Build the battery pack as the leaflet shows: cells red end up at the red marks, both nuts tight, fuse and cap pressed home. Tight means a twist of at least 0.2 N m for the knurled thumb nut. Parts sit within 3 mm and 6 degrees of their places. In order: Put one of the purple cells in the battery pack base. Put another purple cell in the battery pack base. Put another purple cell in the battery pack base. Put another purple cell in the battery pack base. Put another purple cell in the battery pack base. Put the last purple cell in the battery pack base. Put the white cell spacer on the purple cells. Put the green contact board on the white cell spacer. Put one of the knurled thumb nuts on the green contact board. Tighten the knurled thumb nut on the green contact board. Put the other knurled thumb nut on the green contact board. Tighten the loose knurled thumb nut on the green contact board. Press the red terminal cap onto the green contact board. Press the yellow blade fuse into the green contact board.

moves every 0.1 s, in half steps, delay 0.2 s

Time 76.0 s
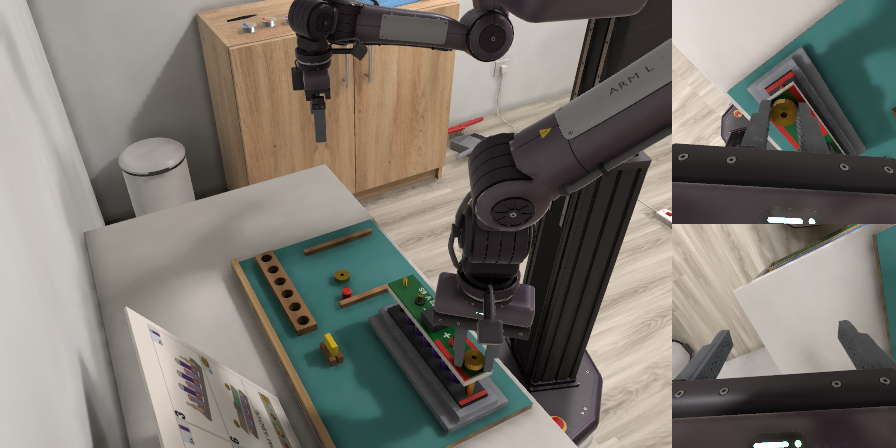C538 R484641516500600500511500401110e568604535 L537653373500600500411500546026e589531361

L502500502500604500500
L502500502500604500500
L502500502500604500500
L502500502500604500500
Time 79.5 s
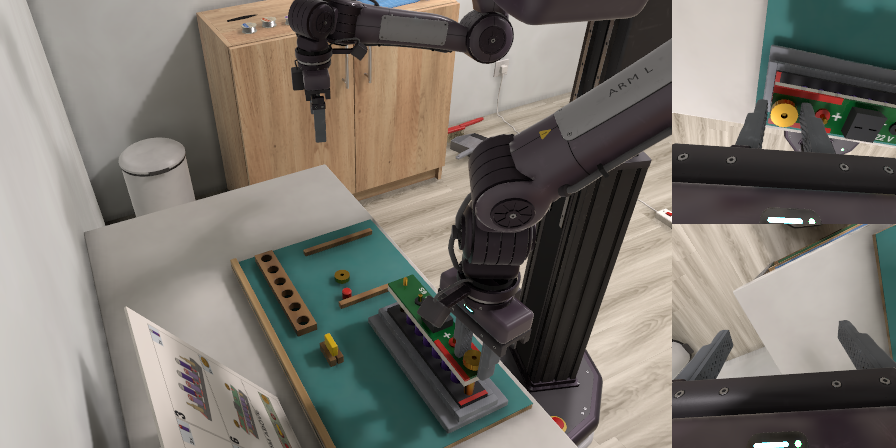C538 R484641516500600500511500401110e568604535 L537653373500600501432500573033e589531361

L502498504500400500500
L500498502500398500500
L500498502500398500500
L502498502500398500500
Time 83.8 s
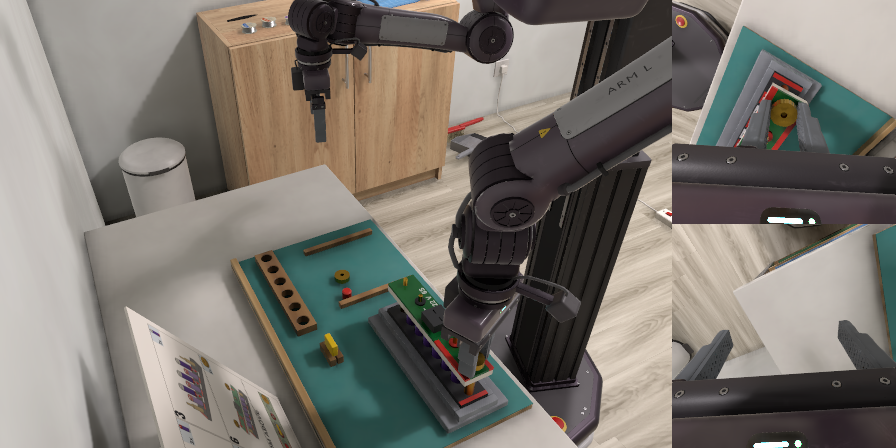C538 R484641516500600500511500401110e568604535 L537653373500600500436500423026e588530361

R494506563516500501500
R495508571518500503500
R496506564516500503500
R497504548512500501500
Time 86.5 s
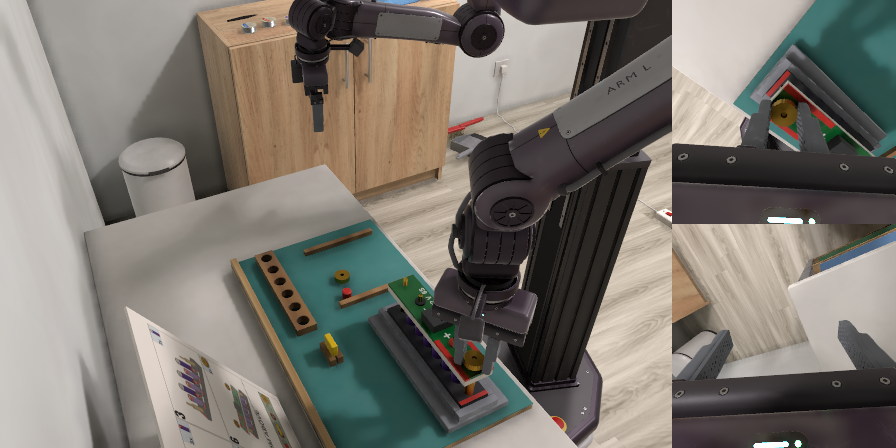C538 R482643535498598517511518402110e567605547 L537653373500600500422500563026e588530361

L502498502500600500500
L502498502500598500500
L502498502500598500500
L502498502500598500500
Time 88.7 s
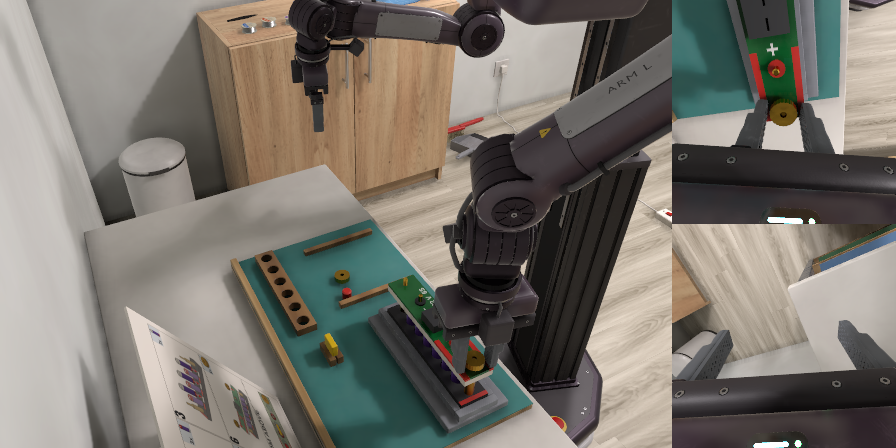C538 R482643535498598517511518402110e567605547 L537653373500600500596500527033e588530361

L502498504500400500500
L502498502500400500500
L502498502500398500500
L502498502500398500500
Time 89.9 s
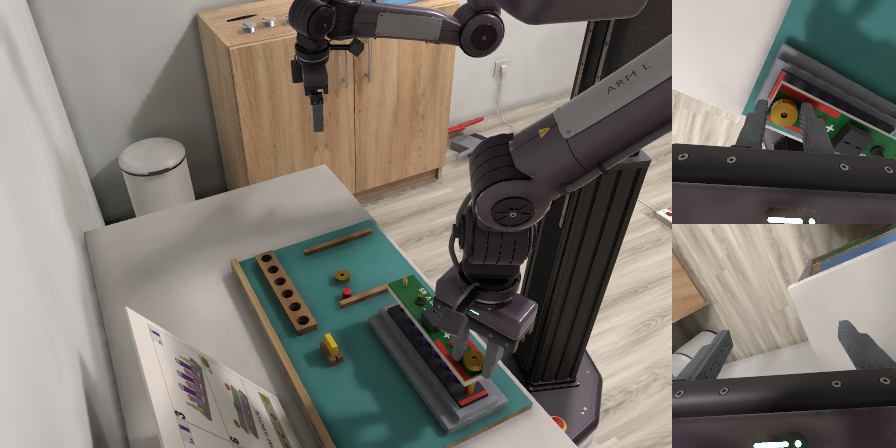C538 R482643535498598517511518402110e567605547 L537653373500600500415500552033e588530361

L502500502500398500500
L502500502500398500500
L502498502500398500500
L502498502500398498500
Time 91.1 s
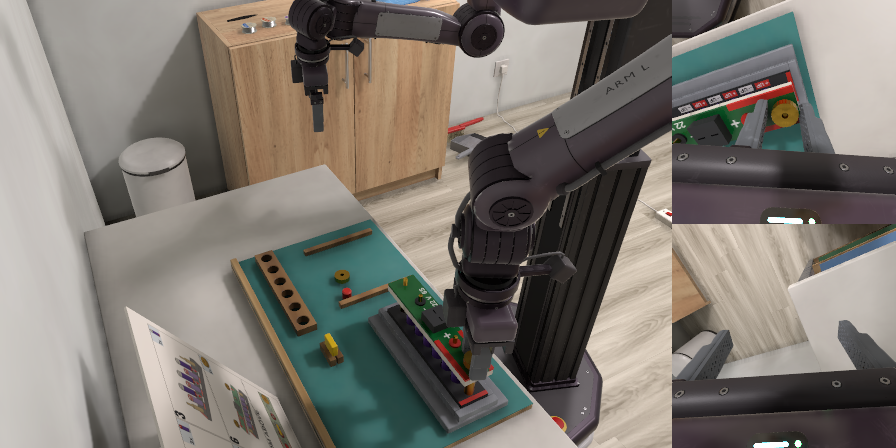C538 R482643535498598517511518402110e567605547 L537653373500600500524500403033e588530361

L502498502500398500500
L502498502500422500500
L502498502500464500500
hold
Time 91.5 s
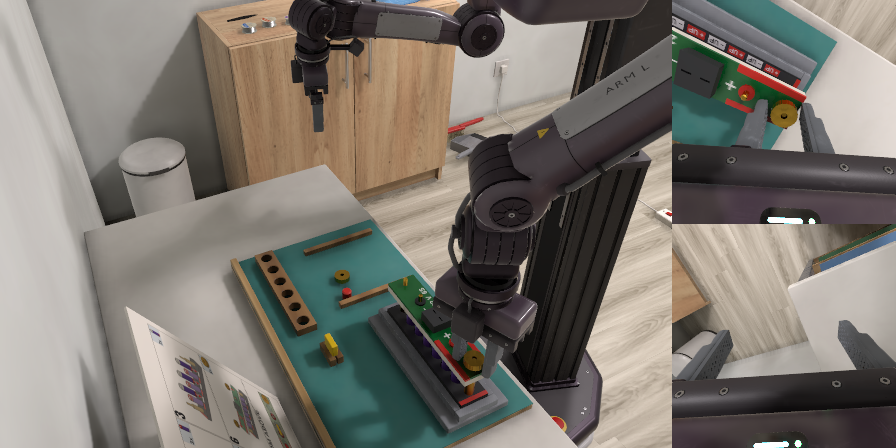C538 R482643535498598517511518402110e567605547 L537653373501600500581500442033e588530361

hold
L500498502500500502467
hold
hold
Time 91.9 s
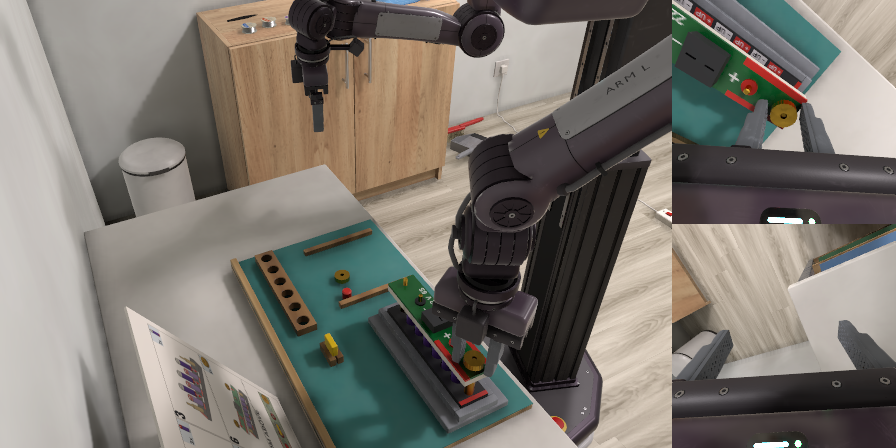C538 R482643535498598517511518402110e567605547 L537653373500600501584500445033e588530361

hold
hold
hold
L502498502498524500500
L502498502498566500500
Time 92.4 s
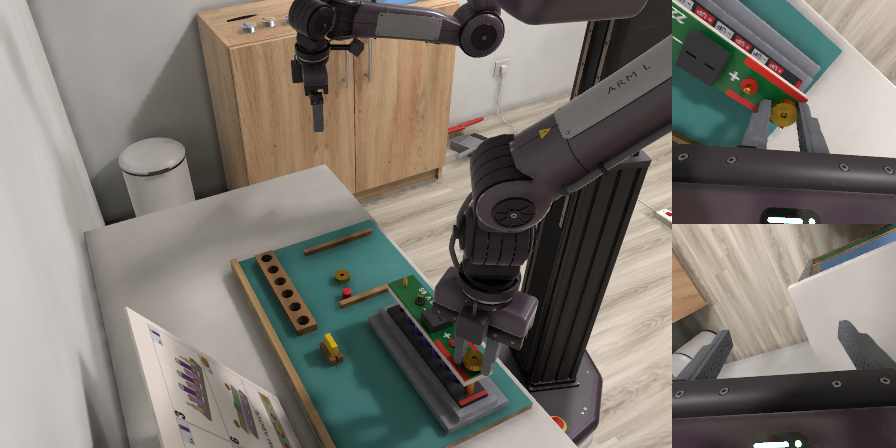C538 R482643535498598517511518402110e567605547 L537653373500600501584500445026e588530361

L502498502500594500500
L502498502500600500500
L502498502500600500500
L502498502500602500500
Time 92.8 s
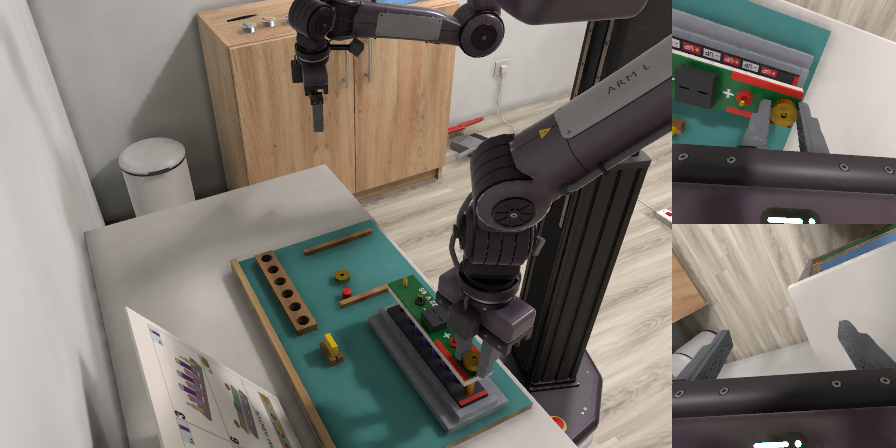C538 R482643535498598517511518402110e567605547 L537653373500600500544500410026e588530361

L502498502500602500500
L502498502500602500500
L502498502500500500500
hold
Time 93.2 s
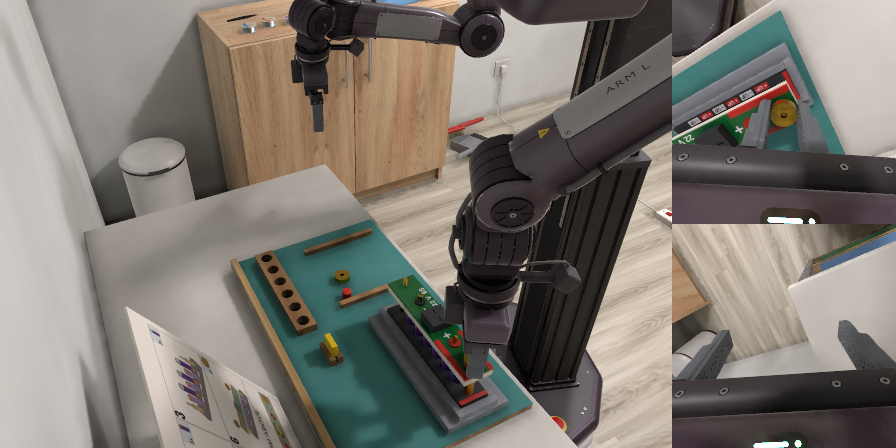C538 R482643535498598517511518402110e567605547 L537653373500600500468500405026e588530361

hold
hold
hold
R498500500498500502500
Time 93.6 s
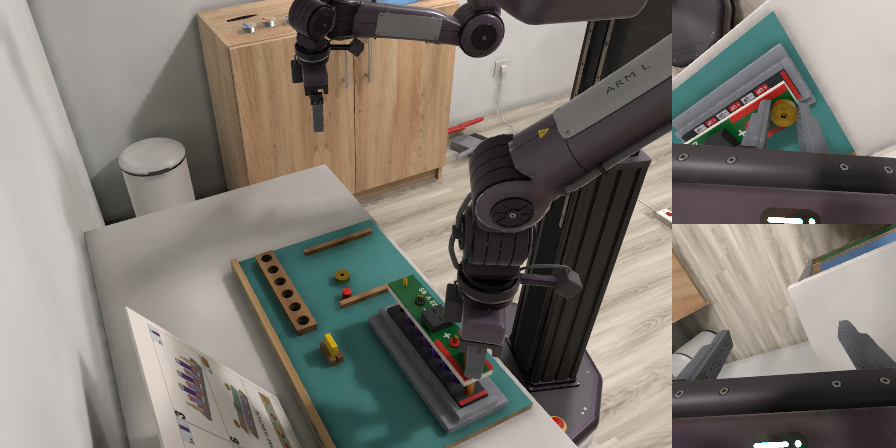C538 R482643535498598517511518402110e567605547 L537653373500600500477500403026e588530361

R477498490491498515500
R454498479486498525500
R444498474482498531500
R442498474480498533500
R444498474480496531500
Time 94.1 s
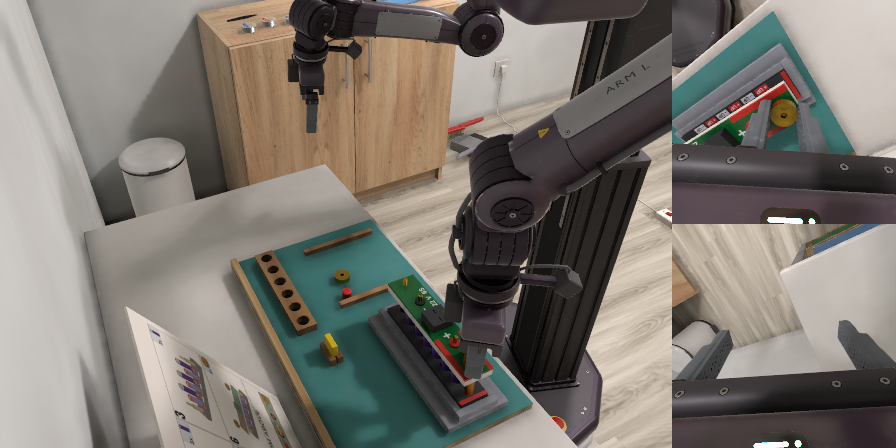C538 R475643531485598510510512401110e566605551 L537653373500600500477500403026e588530361

R448496475482496529500
R469496484489498519500
hold
R502500500498500502500
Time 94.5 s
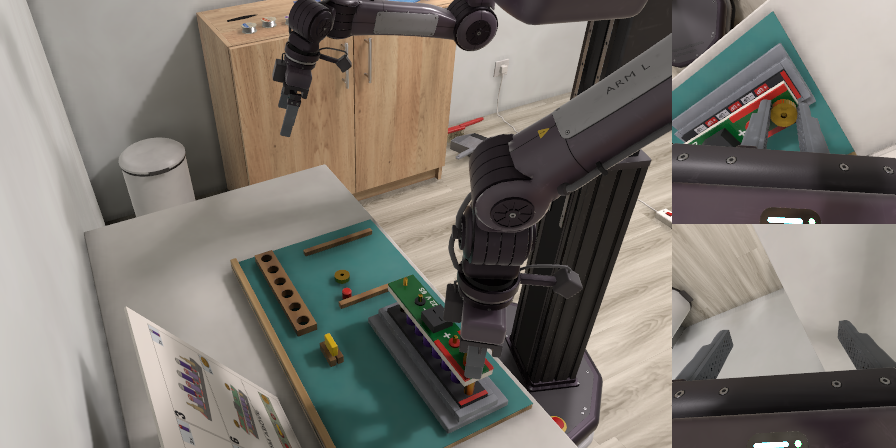C538 R463643525464593497511501401110e565605558 L537653373500600500477500403026e588530361

hold
hold
L502498502500544500500
L502498502500586500500
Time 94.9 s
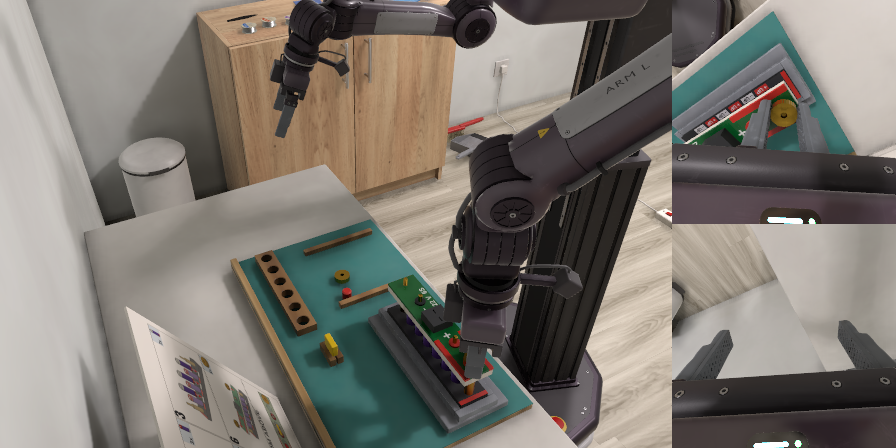C538 R463643525463593496511500401110e565605559 L537653373500600500477500403026e588530361

L502498502500598500500
L502498502500600500500
L502498502500602500500
R502498502 L502498502500602502500
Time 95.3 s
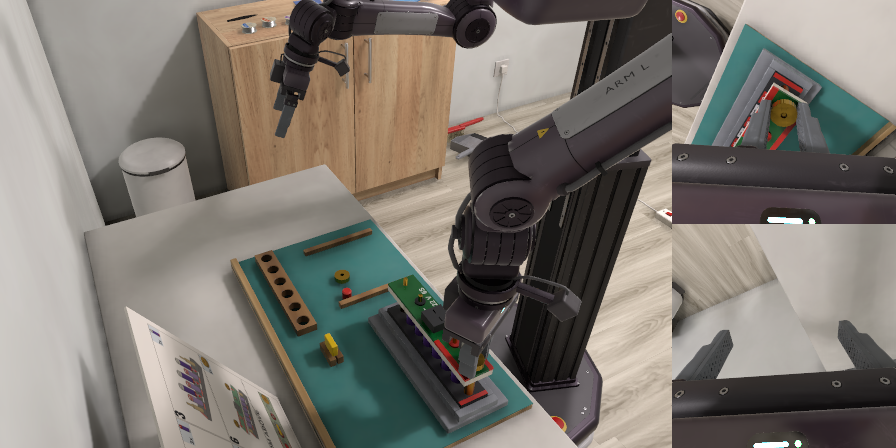C538 R463643525463593496511500401110e565605559 L537653373500600500425500434026e588530361

L502498502500600502500
L502498502500600500500
L502498502500600500500
L502498502500602502500
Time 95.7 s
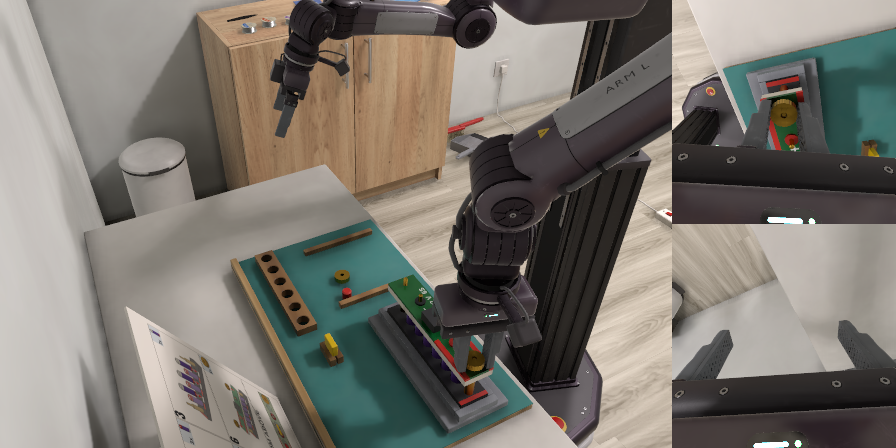C538 R463643525463593496511500401110e565605559 L537653373500600500400500505026e587530361

L502498502500602502500
L502498502500600502500
L502498502500600500500
L502498502500602500500
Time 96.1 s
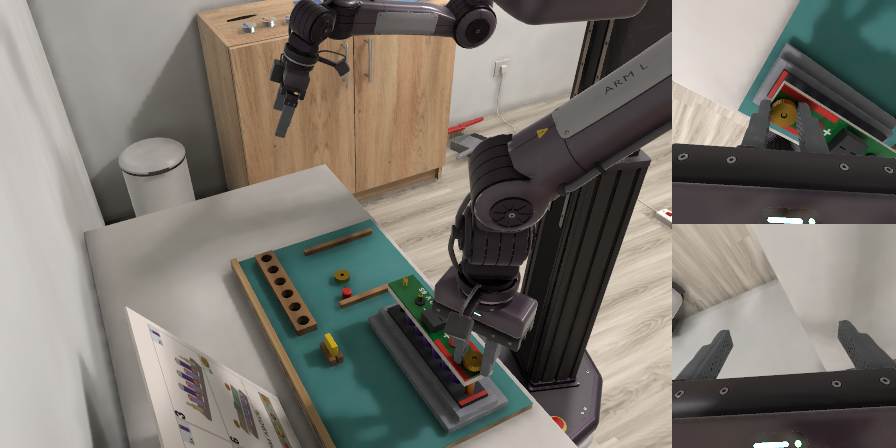C538 R463643525463593496511500401110e565605559 L537653373500600500433500574026e587529361

L502498502500602500500
L502498502500600500500
L502498502500600502500
L502498502500602500500
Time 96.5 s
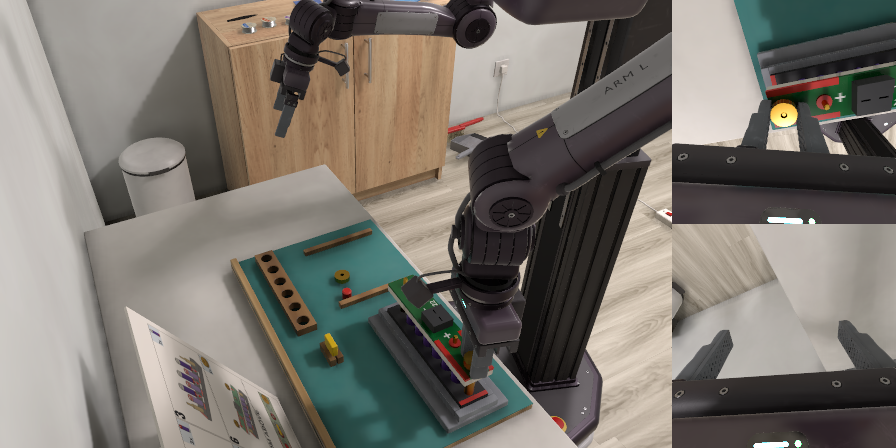C538 R463643525463593496511500401110e565605559 L537653373500600500505500600026e587529361

L502498502500602500500
L502498502500600500500
L502498502500600500500
L502498502500594500500
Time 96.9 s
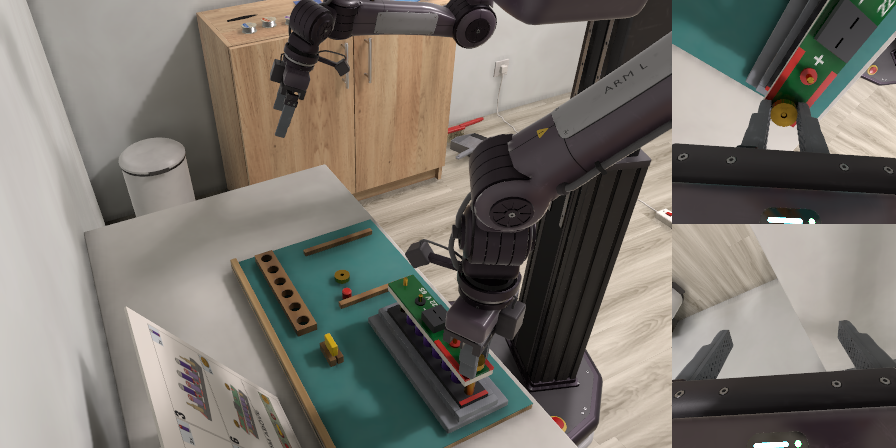C538 R463643525463593496511500401110e565605559 L537653373500600500574500568026e587529361

L502498502500558500500
hold
L502498502500502500500
hold
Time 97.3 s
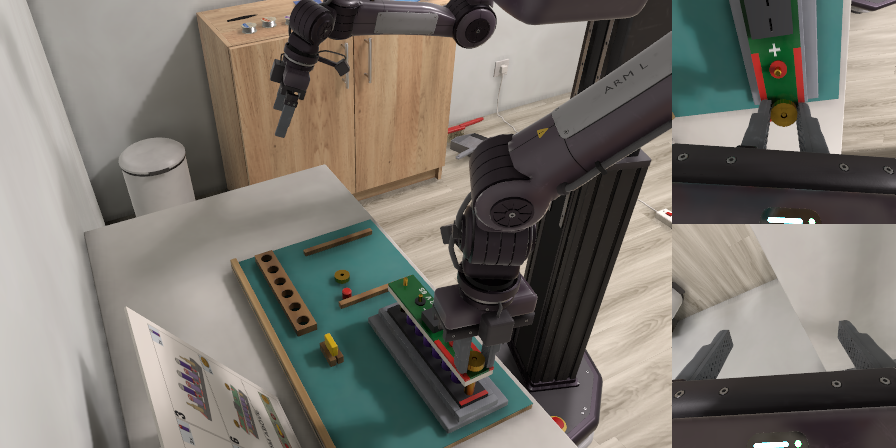C538 R463643525463593496511500401110e565605559 L537653373500600500598500520026e587529361

L502498502500500500510
L502498502500500500507
hold
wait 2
L500498502
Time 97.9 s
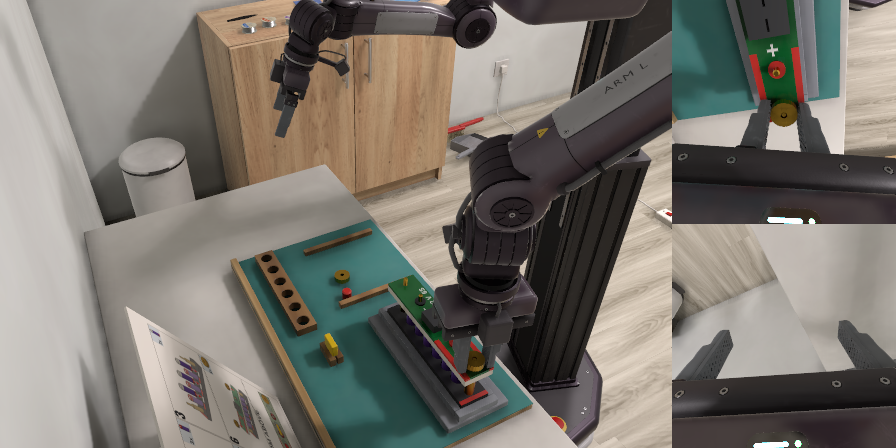C538 R463643525463593496511500401110e565605559 L537653373500600500598500519033e587529361

L500498502500494500500
L500498502500456500500
L502498502500418500500
L502498504500402500500
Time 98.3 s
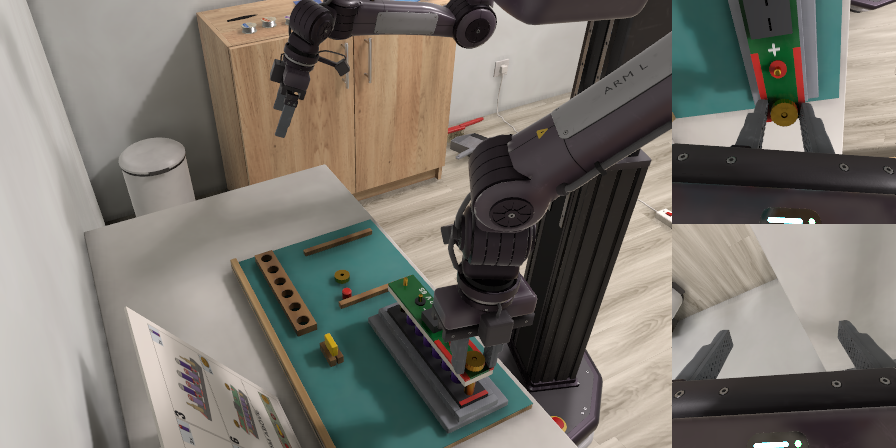C538 R463643525463593496511500401110e565605559 L537653373500600500594500534033e587529361

L502498502500398500500
L502498502500398500500
L502498502500400500500
L502498504500398500500
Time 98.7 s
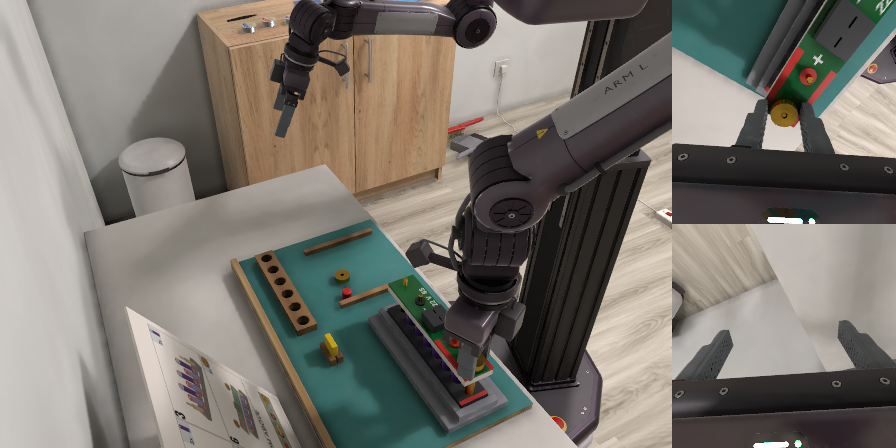C538 R463643525463593496511500401110e565605559 L537653373500600501544499590033e587529361

L502498502500398500500
L502498502498398500500
L502498502498398500500
L502498504500400500500
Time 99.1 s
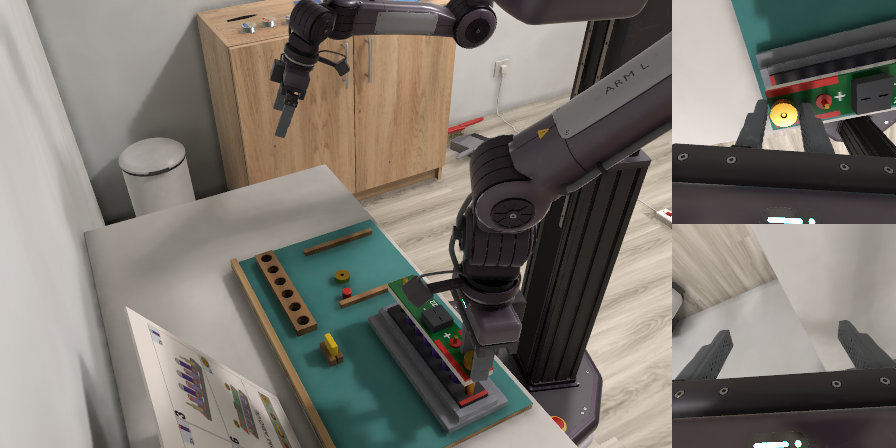C538 R463643525463593496511500401110e565605559 L537653373500600500468500595033e587529361

L502498502500398500500
L502498502500398500500
L502498502500398500500
L502498502500398500500
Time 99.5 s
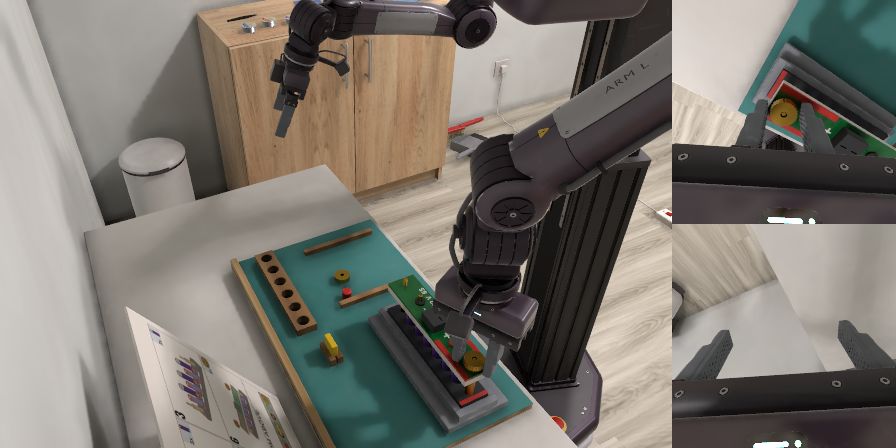C538 R463643525463593496511500401110e565605559 L537653373500600500410500544033e587529361

L500498502500400500500
L500498502500400500500
L502498502500398498500
L502498502500398498500
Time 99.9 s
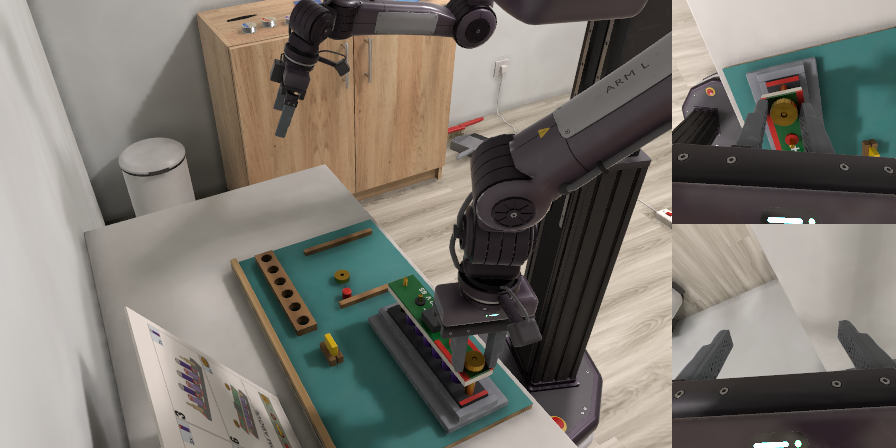C538 R463643525463593496511500401110e565605559 L537653373500600500405500468033e587529361

L502498502500400500500
L502498502500398500500
L502498502500398500500
L502498502500398500500
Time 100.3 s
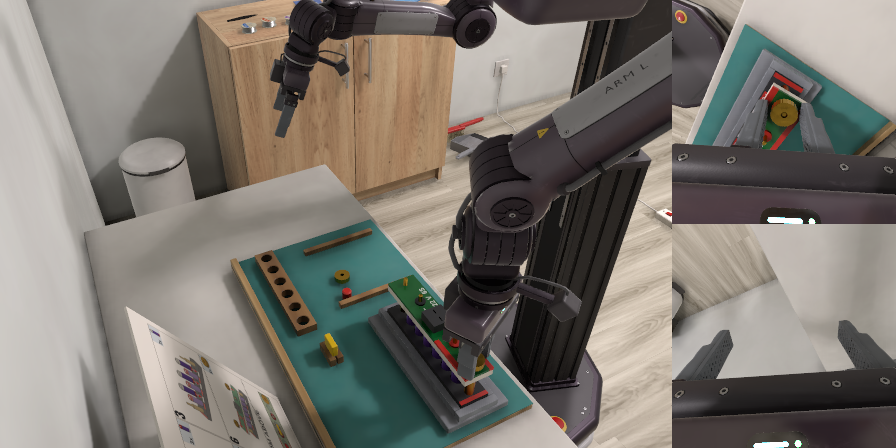C538 R463643525463593496511500401110e565605559 L537653373500600500456501410033e587529361

L502498502500398500500
L502498502500400500500
L502498502500400500500
L502498502500398500500
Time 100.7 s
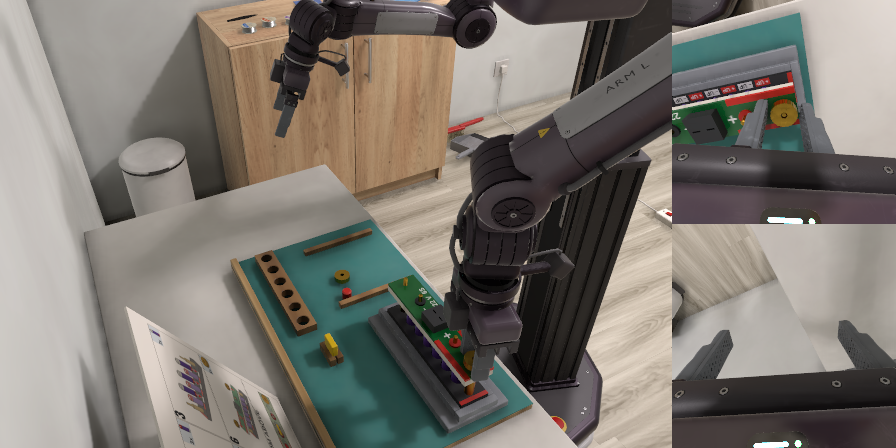C538 R463643525463593496511500401110e565605559 L537653373500600500532500405033e587529361

L502498504500406500500
L502498504500442500500
L502498502500480500500
hold
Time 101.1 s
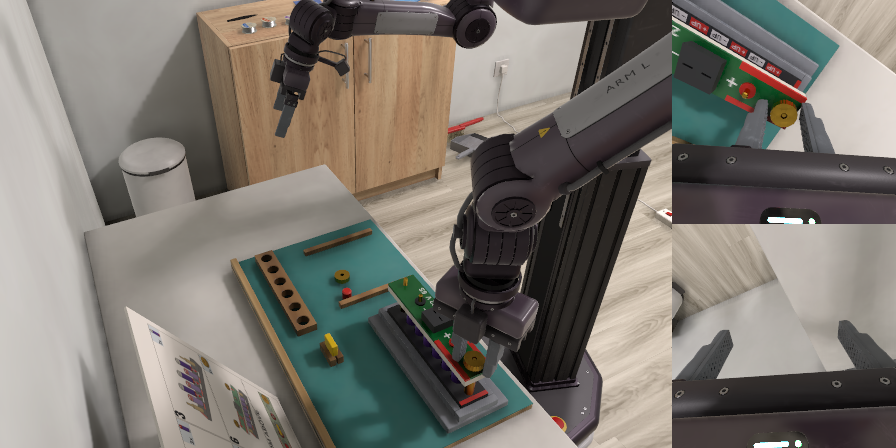C538 R463643525463593496511500401110e565605559 L537653373500600500582500443033e587529361

L500500502500500500467
hold
L502498502
hold
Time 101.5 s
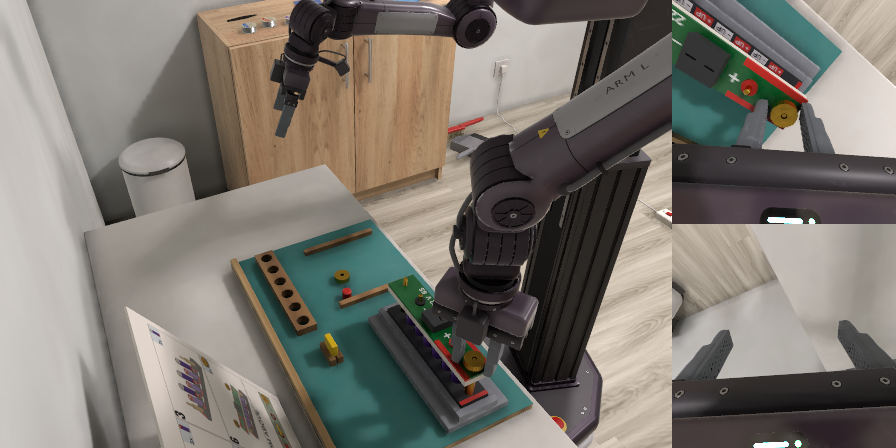C538 R463643525463593496511500401110e565605559 L537653373500600501583500445033e587529361

hold
hold
L502498502500508500500
L502498502500544500500
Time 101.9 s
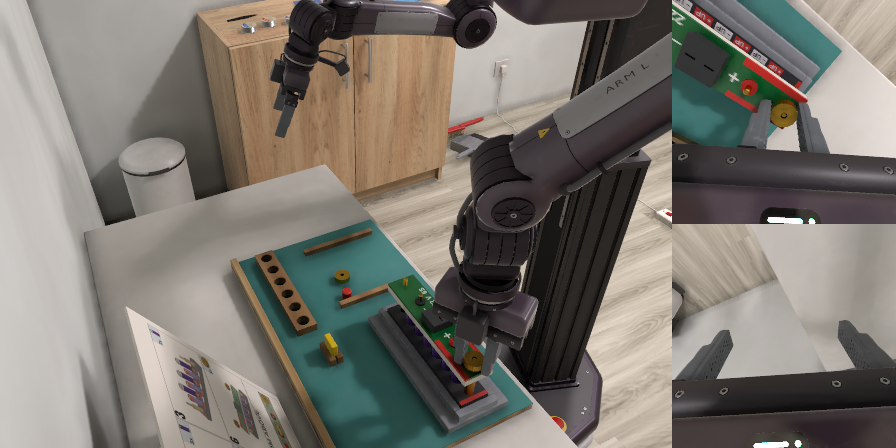C538 R463643525463593496511500401110e565605559 L537653373500600501583500445026e587529361

L502498502500582500500
L502498502500598500500
L502498502500602500500
L502498502500602500500
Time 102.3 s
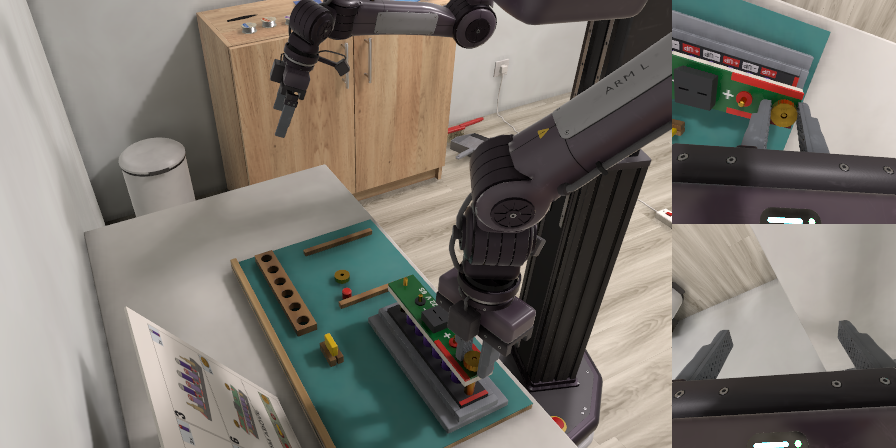C538 R463643525463593496511500401110e565605559 L537653373500600500544500410026e587529361

L502498502500602502500
L502498504500602502500
L502498504500602500500
L500498504500602500500
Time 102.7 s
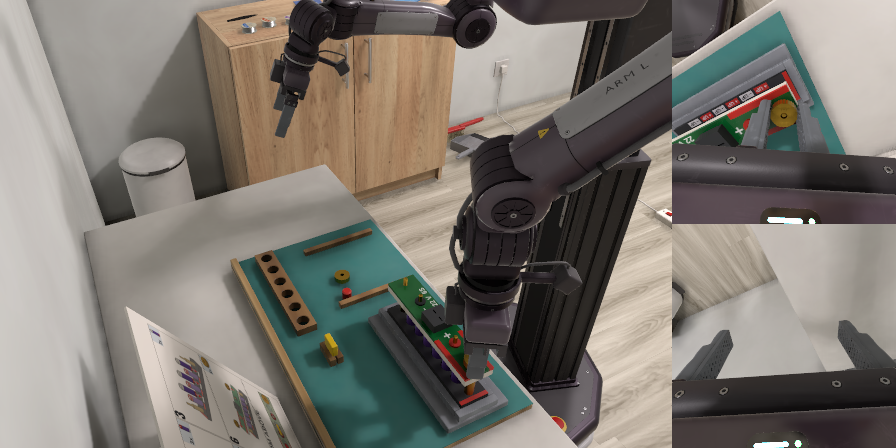C538 R463643525463593496511500401110e565605559 L537653373500600500467500405026e587529361

L500498504500600500500
L500498504500600500500
L502498504500602502500
L502498504500602502500
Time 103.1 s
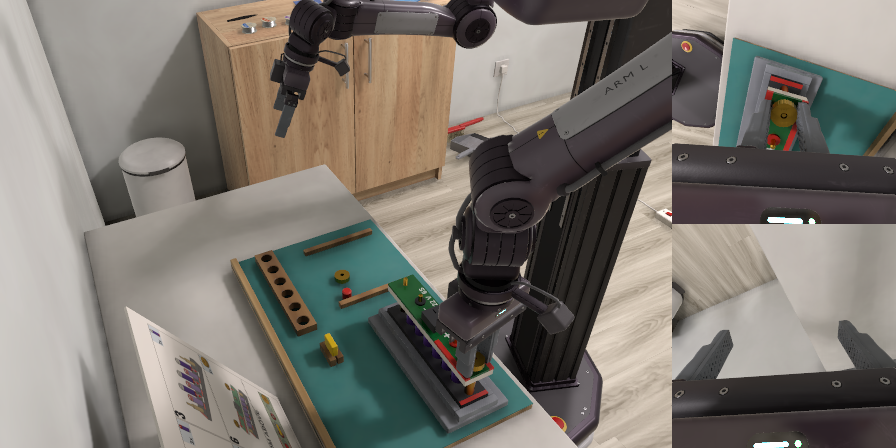C538 R463643525463593496511500401110e565605559 L537653373500600500410500456026e587529361

L502498502500602500500
L502498502500602500500
L502498504500602502500
L502498504500602502500
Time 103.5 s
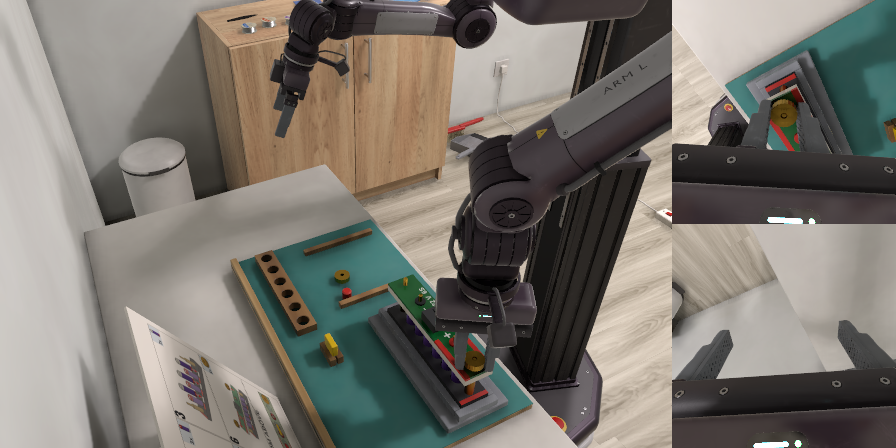C538 R463643525463593496511500401110e565605559 L537653373500600500405500533026e587529361

L502498502500602500500
L502498502502600500500
L502498502502600500500
L502498502500602502500
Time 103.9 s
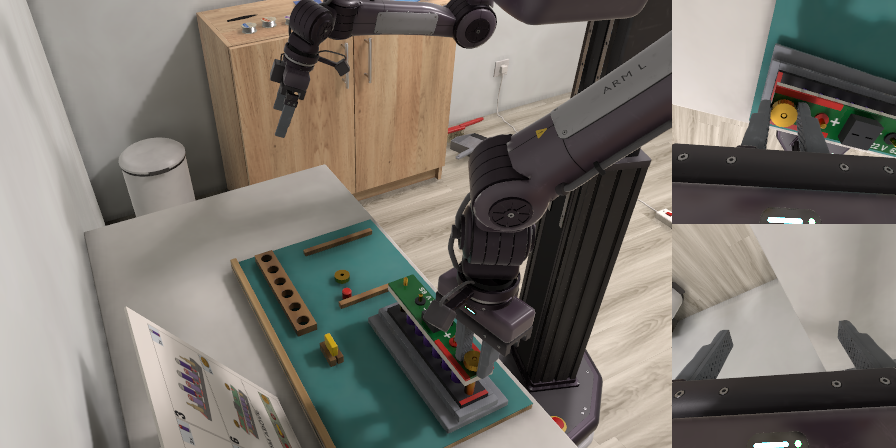C538 R463643525463593496511500401110e565605559 L537653373500600500456500590026e587529361

L502498502500602502500
L502498502500602500500
L502498502500602500500
L502498502500602500500
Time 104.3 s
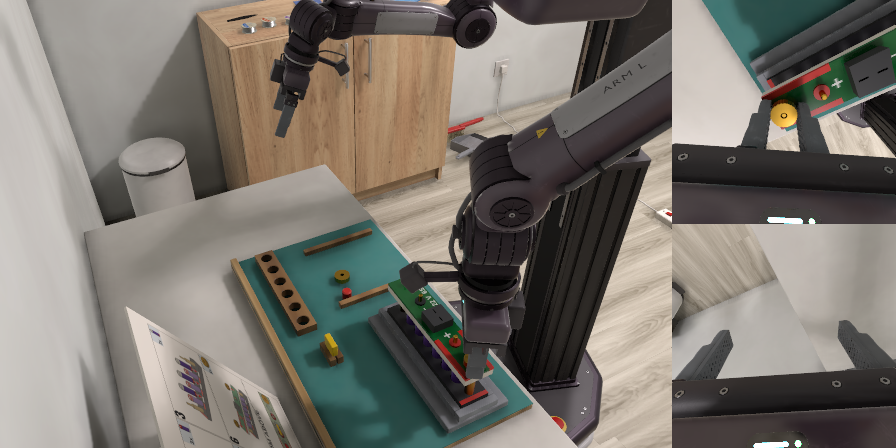C538 R463643525463593496511500401110e565605559 L537653373500600500533500594026e587529361

L502498502500602500500
Re496500502 L502498502500600500500e504508500
L502498502500594500500
L502498502500558500500
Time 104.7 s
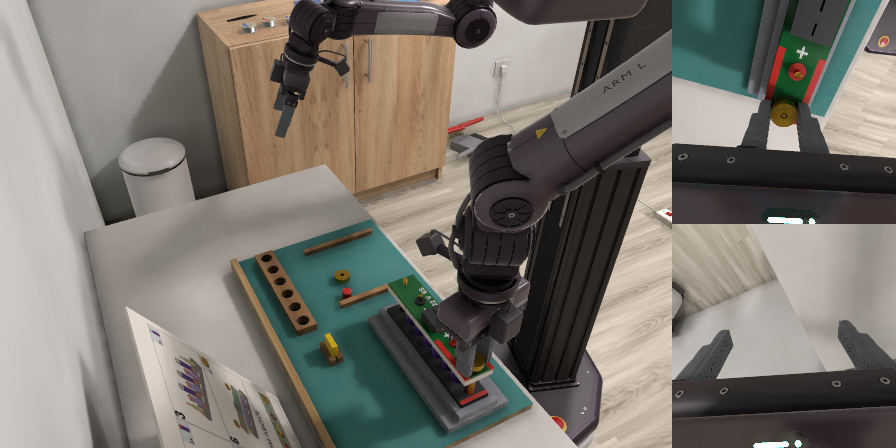C538 R463643525463593496511500401110e565605559 L537653373500600500590500544026e587529361

L502498502500520500500
hold
hold
L502498502500500500510
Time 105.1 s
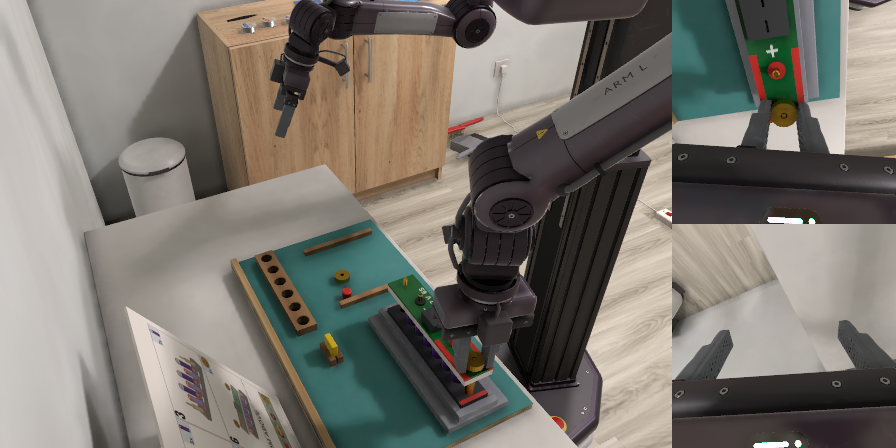C538 R463643525463593496511500401110e565605559 L537653373500600500598500519026e587530361

L502498502500500500507
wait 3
L502498502
L502498502500492500500
L502498502500456500500
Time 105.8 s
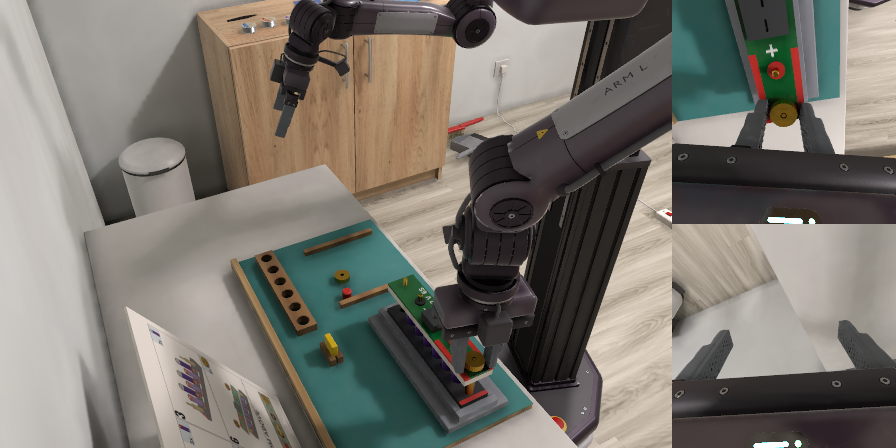C538 R463643525463593496511500401110e565605559 L537653373500600500598500519033e587530361

L502498502500418500500
L502498502500402500500
L502498502500398500500
L502498502500398500500
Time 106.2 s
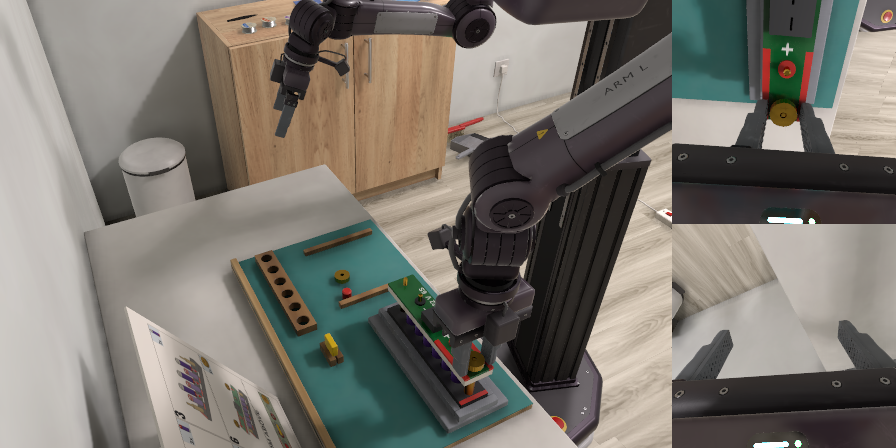C538 R463643525463593496511500401110e565605559 L537653373500600500581500558033e587530361

L500498502500400500500
L500498502500400500500
L502498504500398500500
L502498502498398500500
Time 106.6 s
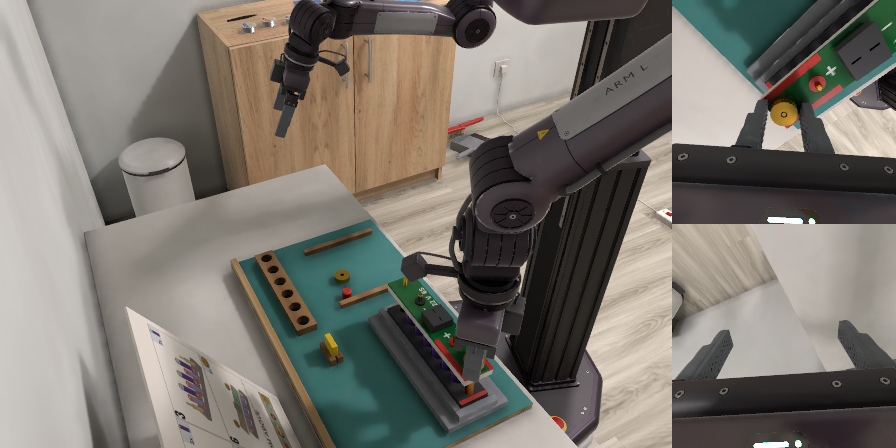C538 R463643525463593496511500401110e565605559 L537653373500600501516499599033e587530361

L502498502498398500500
L502498504500398500500
L502498502500400500500
L502498502500398500500
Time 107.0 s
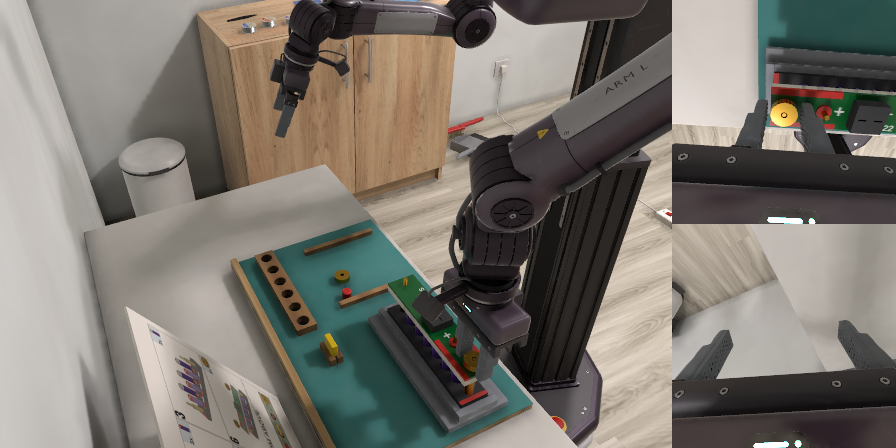C538 R463643525463593496511500401110e565605559 L537653373500600500442500581033e587529361

L502498502500398500500
L500498502500400500500
L500498502500398500500
L502498502500398500500
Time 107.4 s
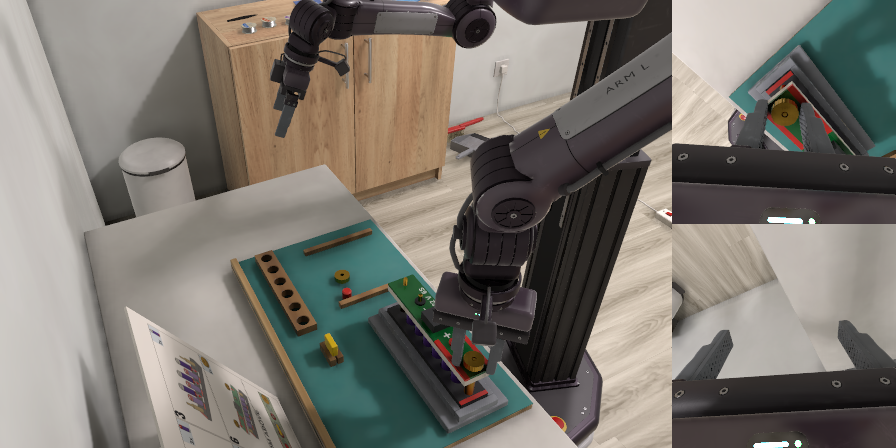C538 R463643525463593496511500401110e565605559 L537653373500600500401500516033e587529361

L502498502500398500500
L502498502500398498500
L502498502500398498500
L500498502500400500500
